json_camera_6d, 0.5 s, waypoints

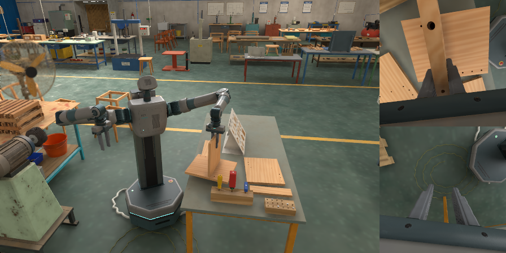R -556 133 1733, 3 90 44, 48 -40 78, 42. L 183 141 1904, 1 90 44, -92 -16 36, 18. Base. Camera 1220, -1 -90 -44
{"right": {"position": [-0.556, 0.133, 1.733], "rotation": [-0.877, -0.189, 0.442, 0.480, -0.401, 0.780], "gripper": 0.042}, "left": {"position": [0.183, 0.141, 1.904], "rotation": [-0.399, 0.404, -0.823, -0.917, -0.165, 0.363], "gripper": 0.018}, "base": [0.000, 0.000, 0.000]}

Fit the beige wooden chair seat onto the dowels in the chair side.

{"right": {"position": [-0.557, 0.133, 1.734], "rotation": [-0.877, -0.189, 0.442, 0.479, -0.402, 0.780], "gripper": 0.042}, "left": {"position": [0.189, 0.126, 1.918], "rotation": [0.290, 0.424, -0.858, -0.957, 0.132, -0.258], "gripper": 0.000}, "base": [0.000, 0.000, 0.000]}
